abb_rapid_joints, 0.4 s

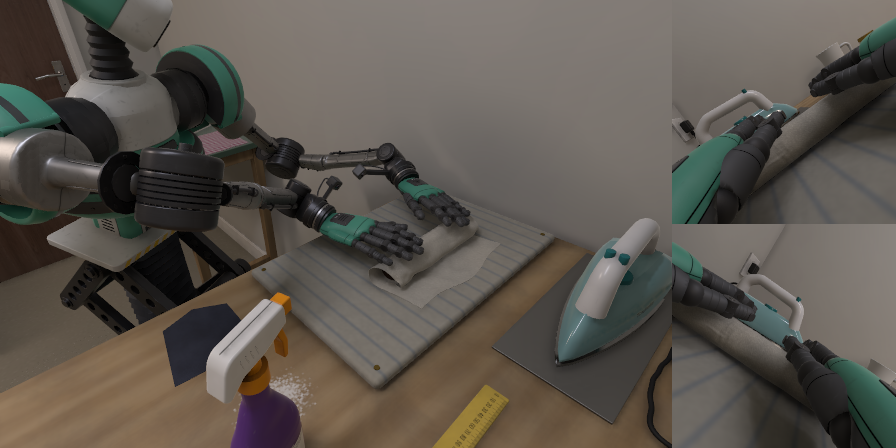R joints 98 -1 -119 98 -157 97 -49, 518 84 5, 55 -2 -83, 81 -24 54, 30, tips 55 104 75, 26 143 97, 4 154 102, -18 145 97, -40 121 88. L joints 21 37 -7 97 85 -48 -43, 576 203 6, 33 -43 -84, -65 54 -54, 30, tips 56 -104 75, 26 -143 96, 4 -154 102, -18 -142 102, -40 -122 86. Torso joints 226. Base. Camera 687 -498 467, -35 78 -52, 92 39 -5
T_ROB_R: MoveAbsJ [98.4,-1.0,-118.8,97.8,-157.2,96.7,-49.5], vmax, fine, tool0;
T_ROB_R: g_MoveTo 29.7;
T_ROB_R: Set_thumb [55.0,103.8,75.0];
T_ROB_R: Set_index [26.3,143.2,97.0];
T_ROB_R: Set_middle [4.5,153.7,102.0];
T_ROB_R: Set_ring [-17.8,145.2,97.3];
T_ROB_R: Set_little [-39.7,120.8,87.9];
T_ROB_L: MoveAbsJ [21.0,36.9,-7.5,96.8,85.3,-48.4,-42.8], vmax, fine, tool0;
T_ROB_L: g_MoveTo 29.8;
T_ROB_L: Set_thumb [56.1,-103.7,74.6];
T_ROB_L: Set_index [26.5,-143.3,96.4];
T_ROB_L: Set_middle [4.1,-153.6,101.6];
T_ROB_L: Set_ring [-17.6,-141.6,101.7];
T_ROB_L: Set_little [-40.0,-122.4,86.0];
Set_torso [225.8];
Set_base [0.0,0.0,0.0];

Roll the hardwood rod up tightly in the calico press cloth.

T_ROB_R: MoveAbsJ [93.8,-0.5,-118.8,94.3,-162.1,95.9,-50.9], vmax, fine, tool0;
T_ROB_R: g_MoveTo 30.1;
T_ROB_R: Set_thumb [55.3,104.0,75.3];
T_ROB_R: Set_index [26.4,143.9,96.4];
T_ROB_R: Set_middle [4.4,153.6,102.2];
T_ROB_R: Set_ring [-17.7,145.1,97.3];
T_ROB_R: Set_little [-39.0,120.3,87.3];
T_ROB_L: MoveAbsJ [21.6,34.4,-8.3,92.5,86.8,-47.5,-48.0], vmax, fine, tool0;
T_ROB_L: Set_thumb [56.3,-103.1,74.5];
T_ROB_L: Set_index [26.4,-143.4,96.4];
T_ROB_L: Set_middle [4.0,-153.6,101.6];
T_ROB_L: Set_ring [-18.0,-144.7,97.6];
T_ROB_L: Set_little [-40.4,-123.9,83.4];
Set_torso [224.9];
Set_base [0.1,0.0,0.0];
